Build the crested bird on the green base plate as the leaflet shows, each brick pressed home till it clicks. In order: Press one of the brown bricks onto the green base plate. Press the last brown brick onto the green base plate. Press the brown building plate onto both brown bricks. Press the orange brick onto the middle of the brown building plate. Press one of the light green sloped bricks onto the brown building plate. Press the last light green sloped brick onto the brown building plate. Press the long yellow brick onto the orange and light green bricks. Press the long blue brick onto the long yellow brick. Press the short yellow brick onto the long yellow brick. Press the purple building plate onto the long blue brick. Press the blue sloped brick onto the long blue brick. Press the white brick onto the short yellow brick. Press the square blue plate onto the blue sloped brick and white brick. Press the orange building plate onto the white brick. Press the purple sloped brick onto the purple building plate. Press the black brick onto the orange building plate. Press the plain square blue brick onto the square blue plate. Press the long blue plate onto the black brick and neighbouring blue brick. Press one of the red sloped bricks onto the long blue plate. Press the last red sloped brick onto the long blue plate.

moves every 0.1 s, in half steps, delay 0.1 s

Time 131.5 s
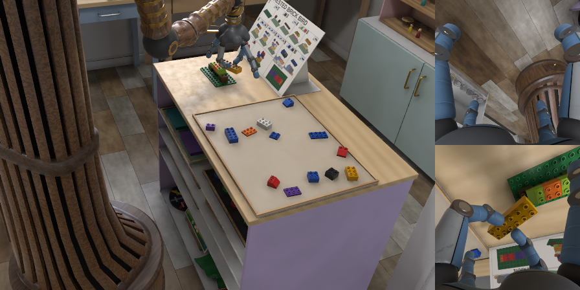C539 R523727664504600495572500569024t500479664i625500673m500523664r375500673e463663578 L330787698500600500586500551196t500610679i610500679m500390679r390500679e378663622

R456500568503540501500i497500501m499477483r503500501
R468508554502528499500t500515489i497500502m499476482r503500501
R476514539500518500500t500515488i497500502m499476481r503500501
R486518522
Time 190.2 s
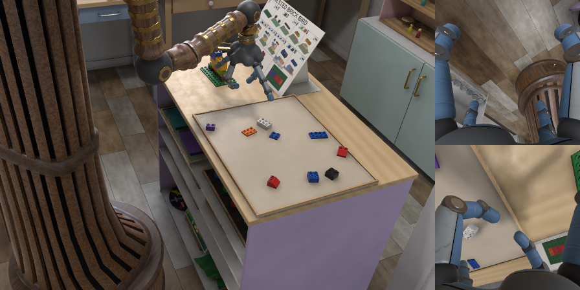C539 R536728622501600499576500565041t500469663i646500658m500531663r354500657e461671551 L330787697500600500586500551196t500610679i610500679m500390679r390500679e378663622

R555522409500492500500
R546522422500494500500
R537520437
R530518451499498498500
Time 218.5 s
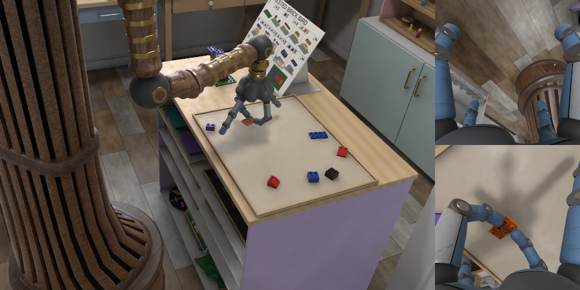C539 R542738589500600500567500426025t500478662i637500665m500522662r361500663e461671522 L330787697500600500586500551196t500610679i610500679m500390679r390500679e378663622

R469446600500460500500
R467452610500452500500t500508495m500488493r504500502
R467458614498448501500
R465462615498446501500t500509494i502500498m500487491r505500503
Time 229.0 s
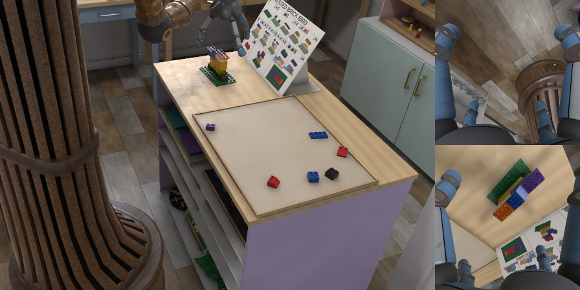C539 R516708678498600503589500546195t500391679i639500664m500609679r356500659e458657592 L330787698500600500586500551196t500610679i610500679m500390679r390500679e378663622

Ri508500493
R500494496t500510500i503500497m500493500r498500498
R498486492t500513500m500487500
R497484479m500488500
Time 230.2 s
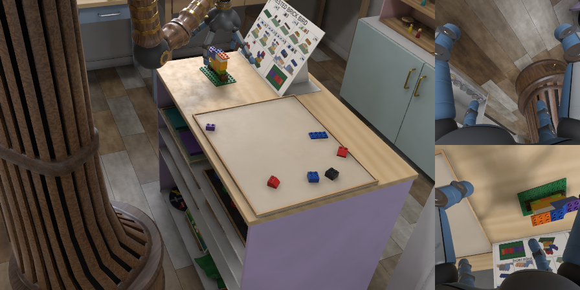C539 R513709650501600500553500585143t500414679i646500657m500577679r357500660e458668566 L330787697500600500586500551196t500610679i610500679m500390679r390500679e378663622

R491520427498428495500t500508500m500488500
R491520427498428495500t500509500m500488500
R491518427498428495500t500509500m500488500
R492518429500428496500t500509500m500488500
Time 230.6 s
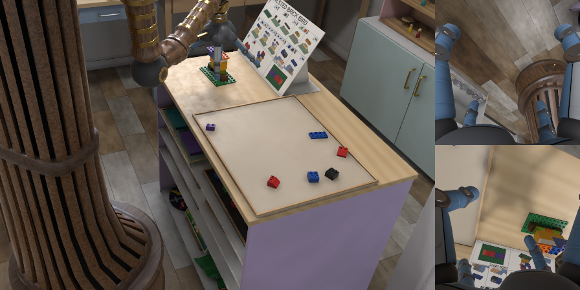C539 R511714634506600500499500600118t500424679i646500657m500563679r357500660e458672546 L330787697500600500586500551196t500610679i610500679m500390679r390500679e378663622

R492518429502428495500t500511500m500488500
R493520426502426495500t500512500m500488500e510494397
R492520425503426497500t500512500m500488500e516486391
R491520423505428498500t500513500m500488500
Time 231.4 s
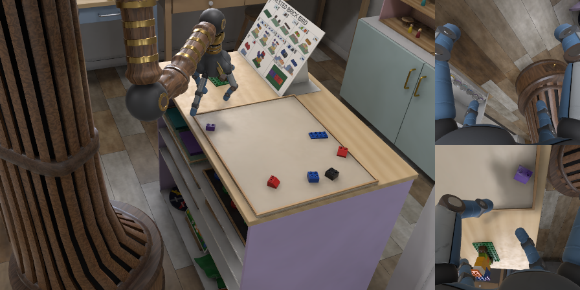C539 R507723601506599513409500541061t500454679i646500657m500535679r357500660e463665496 L330787697500600500586500551196t500610679i610500679m500390679r390500679e378663622

R493524442503462501500t500503498m500495498
R494522454503476501500t500510495i495500504m500483493r500500499
R495520469502490499500t500505500i500500501m500499500r497500497
R496516482500496500500t500509498i498500502m500491496r498500498
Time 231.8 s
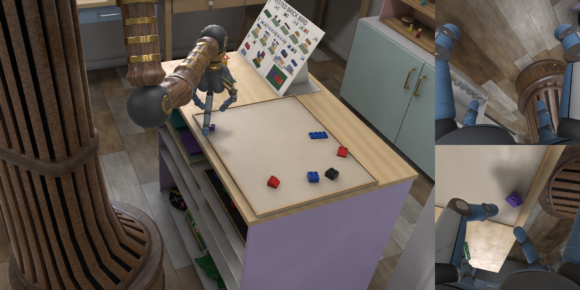C539 R506729588502599516401500512042t500465677i645500658m500527677r357500661e467656479 L330787697500600500586500551196t500610679i610500679m500390679r390500679e378663622

R498510492t500514494i494500505m500483490r501500500
R499504498t500498501i502500499m500505502r495500496
Rt500494504m500512506r495500496
Rr491500492
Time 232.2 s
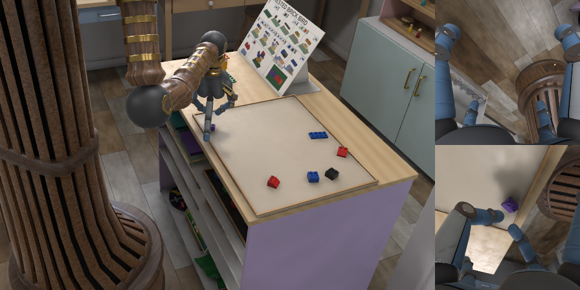C539 R506731586502599517400500510017t500478674i641500662m500515671r362500664e467655477 L330787697500600500586500551196t500610679i610500679m500390679r390500679e378663622

Rr495500496
hold
R499500498
Rm500501500
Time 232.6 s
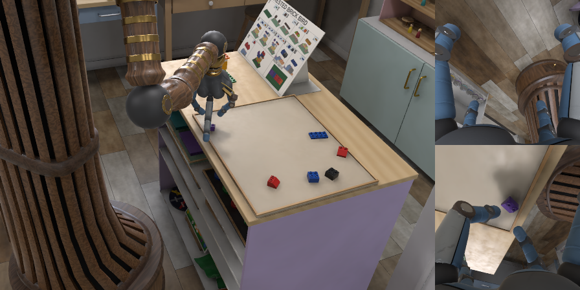C539 R506731586502599516400500510041t500469679i646500658m500530679r354500658e467655477 L330787697500600500586500551196t500610679i610500679m500390679r390500679e378663622

R497500499
hold
hold
hold
R499510498r498500498
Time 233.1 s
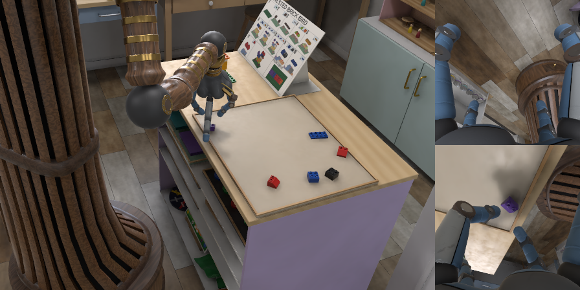C539 R506732586502599516400500510042t500469679i646500658m500531679r355500659e467655477 L330787697500600500586500551196t500610679i610500679m500390679r390500679e378663622

R499524498
R500536500
R502542499
R499540498
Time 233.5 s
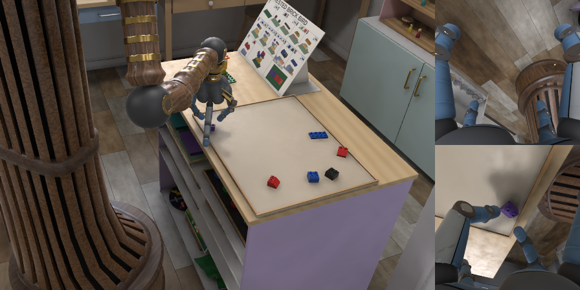C539 R506738586501599516400500510042t500469679i646500658m500531679r356500659e467655478 L330787697500600500586500551196t500610679i610500679m500390679r390500679e378663622

R499530498t500501500m500499500r498500498
R499518498t500504498i499500501m500494498r499500499
R497510499t500502500i500500499m500499500r498500498
Rr497500497
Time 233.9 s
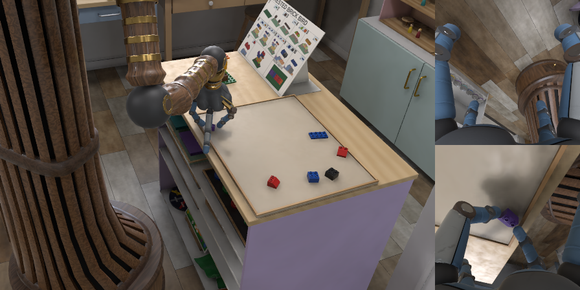C539 R506744586501599516400500510037t500471678i646500658m500528678r357500660e467656479 L330787697500600500586500551196t500610679i610500679m500390679r390500679e378663622

Ri501500499
Rr496500496
hold
Rt500503500m500498501r497500497
Rt500505500m500492501
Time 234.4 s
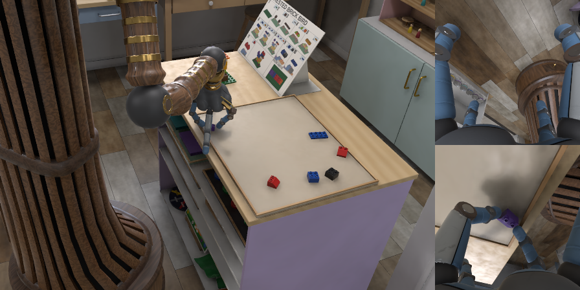C539 R506744586502599516400500510037t500471679i646500657m500528679r357500660e467656479 L330787697500600500586500551196t500610679i610500679m500390679r390500679e378663622

Rt500506500m500495500
Rt500506500m500494500
Rt500504497i499500501m500492496
Rt500513492i494500505m500478488r500500499
Rt500522486i493500506m500466477r503500503
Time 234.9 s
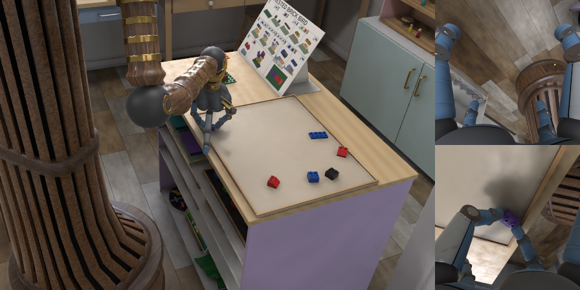C539 R506744586502599516400500510028t500477680i646500657m500524680r358500661e467656479 L330787697500600500586500551196t500610679i610500679m500390679r390500679e378663622

R499494498t500525485i492500506m500464475r506500505
R500488500i492500506r506500505
R499480503i492500506r507500505
R497472508i492500505r506500504
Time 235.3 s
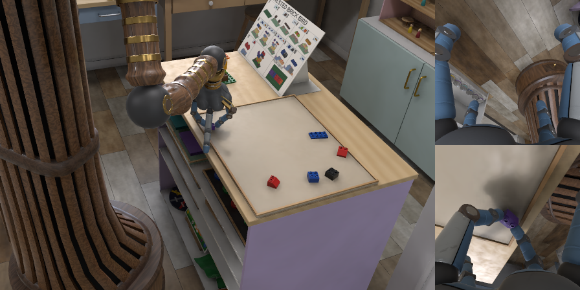C539 R506743586502599516400500510025t500477678i637500664m500522678r364500666e467656479 L330787697500600500586500551196t500610679i610500679m500390679r390500679e378663622

R497464521500506500500i492500505r505500503
R498460538500514500500i492500505r505500503
R497456561500526500500i492500505r506500503
R499458580500538500500i491500505r506500503
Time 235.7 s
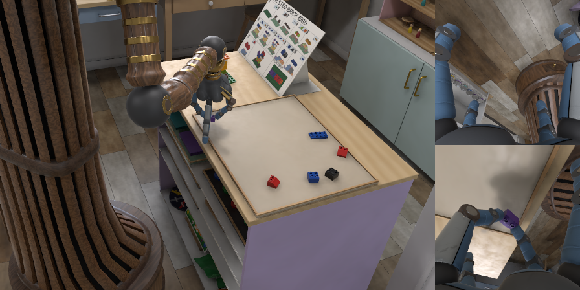C539 R506735593503599516402500518025t500477678i626500672m500522678r372500671e465660486 L330787697500600500586500551196t500610679i610500679m500390679r390500679e378663622

R498460597500554500500i492500504r506500503
R494462608497566499500i494500503r506500503
R496466612497574499500
R497472609499576498500i497500501r505500502
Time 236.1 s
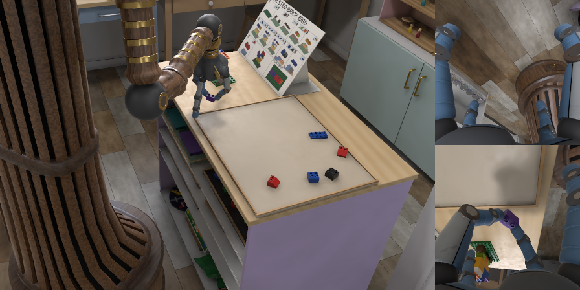C539 R506727612508599514415500552025t500478678i618500676m500522678r379500675e461668506 L330787697500600500586500551196t500610679i610500679m500390679r390500679e378663622

R495474605499578498500
R496474601499578498500
R497474600502578499500
R498474597502578499500
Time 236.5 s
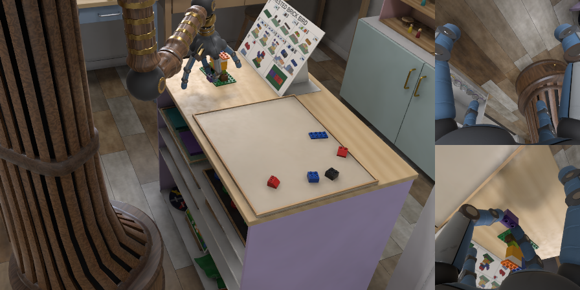C539 R505722635515599506459501591025t500478678i615500677m500522678r384500677e457672536 L330787698500600500586500551196t500610679i610500679m500390679r390500679e378663622

R498474597500578500500
R499474599500578500500
R498472602499578498500
R499472604499576498500e487448640
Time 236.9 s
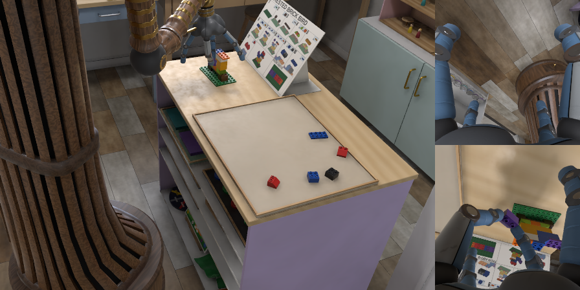C539 R505716658516599496519501598025t500478678i615500677m500522678r384500677e456668566 L330787698500600500586500551196t500610679i610500679m500390679r390500679e378663622

R497476605502572499500e495440632
R497480605502566499500
R503490598502558499500
R501500590502548499500
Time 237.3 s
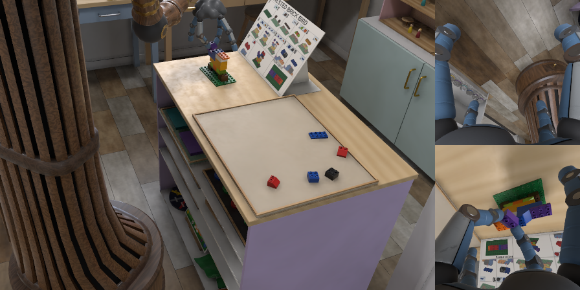C539 R505711684511598486573502568025t500478678i615500677m500522678r384500677e455651602 L330787698500600500586500551196t500610679i610500679m500390679r390500679e378663622

R501516570504536498500
R502528547504526500500
R502532523504514500500
R502528508504506500500
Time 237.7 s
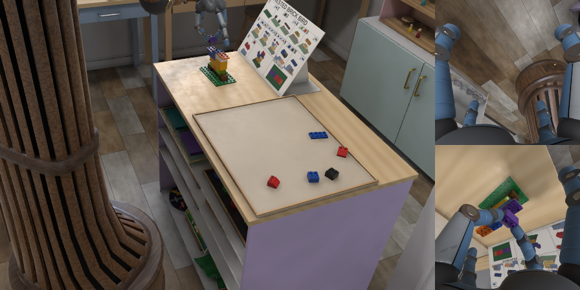C539 R504715698507598484588502548025t500478678i615500677m500522678r384500677e458641613 L330787698500600500586500551196t500610679i610500679m500390679r390500679e378663621

R501524497
R501514497
R500506496
R500500496500500500500
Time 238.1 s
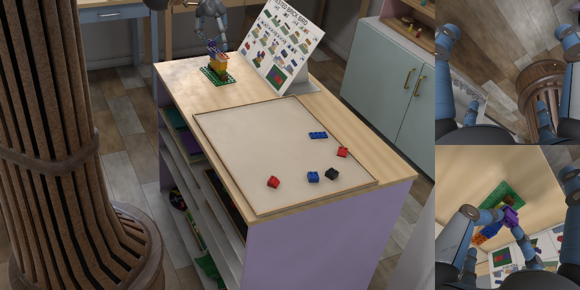C539 R504720700507599485589501546025t500478678i615500677m500522678r384500677e459640614 L330787697500600500586500551196t500610679i610500679m500390679r390500679e378663621

hold
hold
hold
hold
R502496495
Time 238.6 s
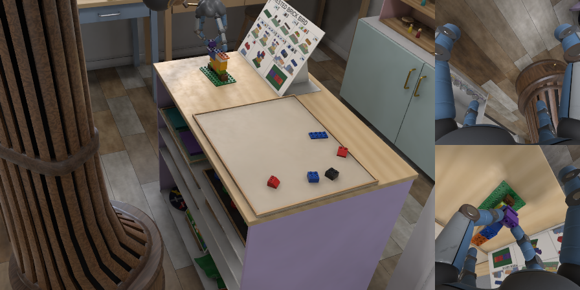C539 R504720699507599485589501546025t500478678i615500677m500522678r384500677e459640614 L330787698500600500586500551196t500610679i610500679m500390679r390500679e378663622

hold
hold
hold
R503504497
R503508497500498500500
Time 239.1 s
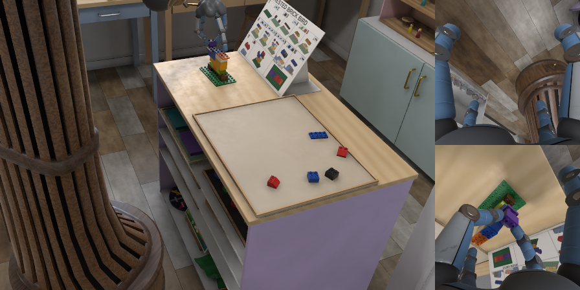C539 R505720699507599485589501546025t500478678i615500677m500522678r384500677e459640614 L330787698500600500586500551196t500610679i610500679m500390679r390500679e378663622

R502508495
R500506496
R501506497
R501506497
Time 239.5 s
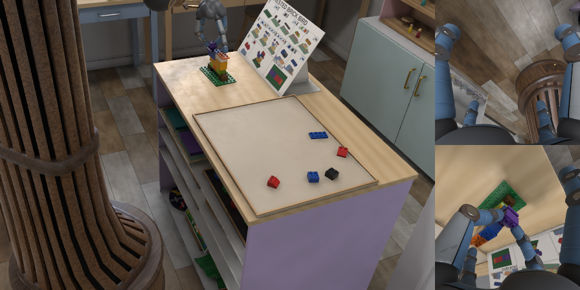C539 R505722699507599484588501547025t500478678i615500677m500522678r384500677e459640614 L330787698500600500586500551196t500610679i610500679m500390679r390500679e378663622

R501506497
R500510496t500524485m501465477r501500500
R500512496
R500514496
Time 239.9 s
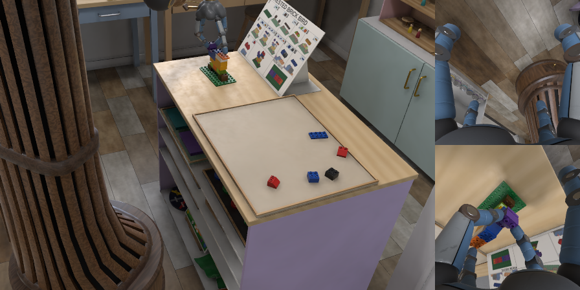C539 R505723699507599485588501547024t500478678i615500677m499522678r384500677e460640614 L330787697500600500586500551196t500610679i610500679m500390679r390500679e378663622

hold
R502510495
hold
hold
R500506496t500513493m501481490
